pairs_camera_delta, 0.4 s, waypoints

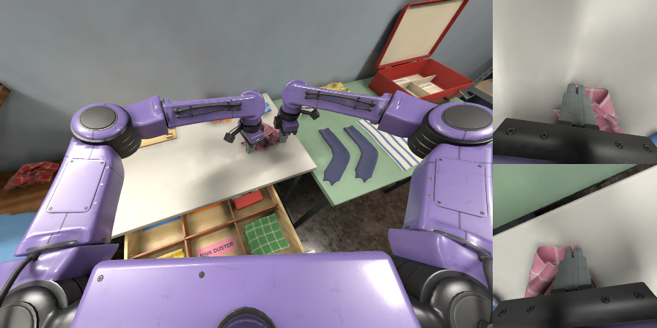R 147 -102 672, 0 53 85, 15 84 -52, 2. L 14 -59 645, 0 53 85, -49 -74 46, 2. Base. Camera 648, 0 -53 -85

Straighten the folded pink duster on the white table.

R: position x=+4 y=-1 z=-16 rotation rx=+0.0 ry=-0.8 rz=-1.3 grip=-1 | L: position x=-2 y=+1 z=-17 rotation rx=+0.1 ry=+0.5 rz=+0.8 grip=-2 | base forward=+0 left=+0 turn_left=+0.0
